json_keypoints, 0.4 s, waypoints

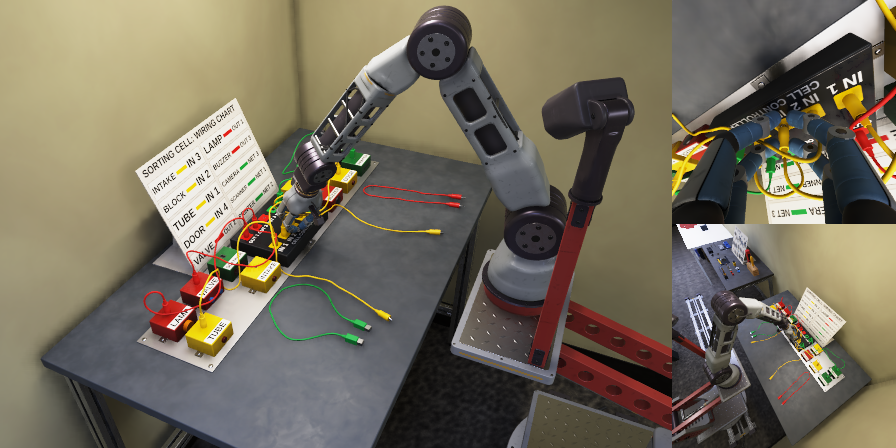R 874 21 72, 38 -22 -90, 53 85 2, 5, tips 18 -10 147, 18 10 146, -18 12 147, -18 -12 147. Base. Camera 270 1028 930, 35 -72 -60, -91 -42 -2
{"arm": {"points": [827.4, 46.9, 179.5, 866.9, 10.2, 71.6, 880.1, 31.2, 72.1], "thumb": [18.3, -10.3, 146.7], "index": [18.4, 10.5, 146.3], "middle": [-18.4, 11.8, 146.8], "ring": [-18.4, -12.1, 146.9]}, "base": [0.0, 0.0, 0.000]}

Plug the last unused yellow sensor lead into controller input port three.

{"arm": {"points": [844.3, 35.7, 186.0, 865.1, 9.5, 70.0, 878.4, 30.5, 70.4], "thumb": [18.3, -9.5, 146.4], "index": [18.4, 10.6, 146.3], "middle": [-18.4, -15.2, 133.8], "ring": [-18.4, 15.9, 132.9]}, "base": [0.0, 0.1, 0.000]}
